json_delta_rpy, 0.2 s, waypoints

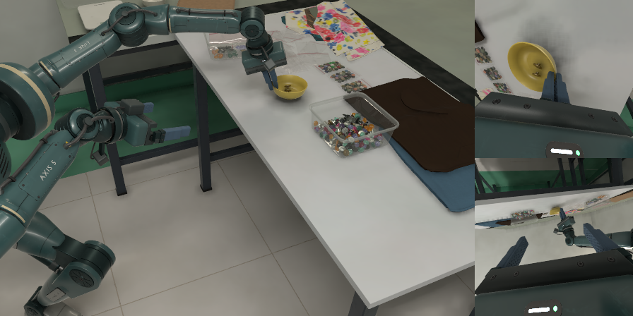R 426 251 150, 34 86 -38, -93 37 1, 110. L 541 639 42, 22 26 -94, -89 -34 -31, 3. Camera 863 -430 723, -28 71 -65, 93 37 0

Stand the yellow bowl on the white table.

{"right": {"position": {"x": -0.2, "y": -1.7, "z": 1.0}, "rotation": {"roll": -0.3, "pitch": 0.2, "yaw": -0.6}}, "left": {"position": {"x": -0.6, "y": -1.0, "z": -9.1}, "rotation": {"roll": 0.0, "pitch": 0.0, "yaw": -0.2}, "grip": 0.00}}
